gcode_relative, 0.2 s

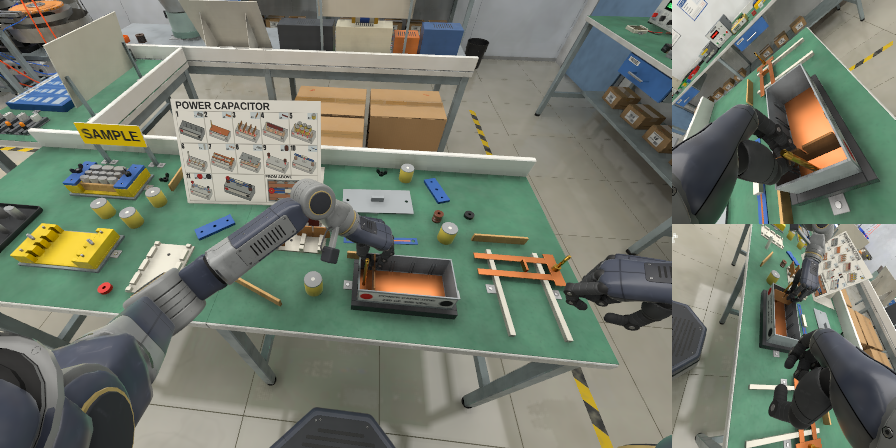R 333 -378 208, 0 0 -100, 41 91 0, 13, tips 17 27 106, 17 66 108, 6 44 74, -10 40 66, -22 40 59. L 471 -44 84, 1 -10 -100, -12 99 -10, 0, tips 14 -40 124, 24 -51 125, 6 -53 125, -10 -43 55, -22 -42 51. Base. Head 6 50. Camera 109 7 647, 64 7 -77, 11 -99 0

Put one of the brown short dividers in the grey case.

T1 G91 G1 X0.0 Y0.0 Z0.0 A0.0 B0.0 C0.0 S12.8
T2 G91 G1 X-0.1 Y-0.4 Z-12.8 A2.6 B-0.2 C0.0 S0.5
